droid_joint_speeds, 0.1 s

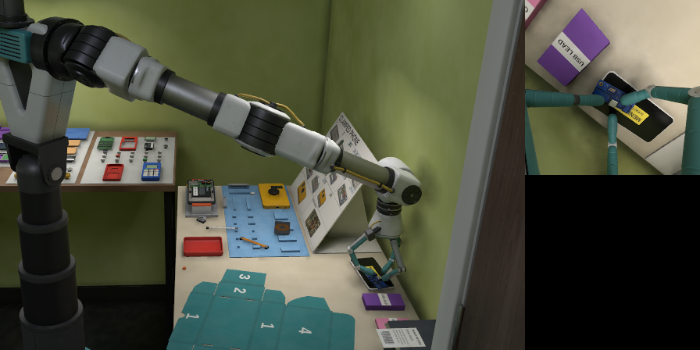R joints 46 68 -69 31 -79 65 82, 420 -748 800, 0 0 -100, 57 82 0, 27, tips 0 -21 167, 18 10 167, -17 10 167. Torso joints 460. Base. Camera -912 -1261 1677, 77 50 -39, 56 -82 4

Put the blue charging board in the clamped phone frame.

[-0.03, -0.08, 0.01, -0.12, 0.02, -0.03, -0.06, 0.89, 0.000, 0.012, -0.002, 0.000, 0.000, 0.000, 0.000, 0.000, 0.000, 0.000, 0.000, 0.000, 0.00]
